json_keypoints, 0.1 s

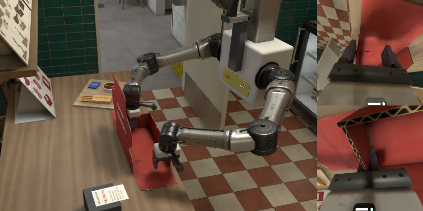R 574 -105 26, 0 0 -100, 14 99 0, 3. L 575 228 52, -4 -28 -96, 99 -14 0, 66. Base. Camera 1130 1275 1022, -38 -77 -51, -90 44 2
{"right": {"points": [574.1, -105.0, 145.9, 572.8, -116.1, 25.9, 576.1, -93.8, 25.9]}, "left": {"points": [579.5, 261.9, 167.2, 617.6, 222.0, 52.3, 532.5, 234.4, 51.9]}, "base": [0.0, 0.0, 0.000]}

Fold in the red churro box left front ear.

{"right": {"points": [573.3, -106.5, 139.9, 571.8, -116.4, 19.9, 574.6, -96.6, 19.9]}, "left": {"points": [598.1, 249.8, 167.3, 636.3, 210.3, 52.3, 551.1, 222.7, 51.9]}, "base": [0.0, -0.1, 0.000]}
